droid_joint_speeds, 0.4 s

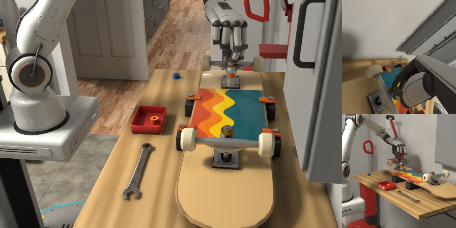R joints -36 29 81 -82 102 71, 642 194 141, 2 -26 -97, 53 -81 23, 7, tips 23 52 176, 34 79 177, 8 81 177, -14 59 81, -31 59 73. Torso joints 492. Base. Camera 647 -903 573, -16 85 -50, 99 16 -4

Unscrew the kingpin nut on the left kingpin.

[0.04, -0.30, 0.39, 0.21, -0.71, -0.18, 1.00, -0.002, -0.007, 0.005, 0.002, 0.003, 0.002, 0.000, 0.003, 0.002, 0.001, 0.004, -0.003, 0.000, 0.000, 0.000, 0.000, 0.000, 0.000, 0.000]
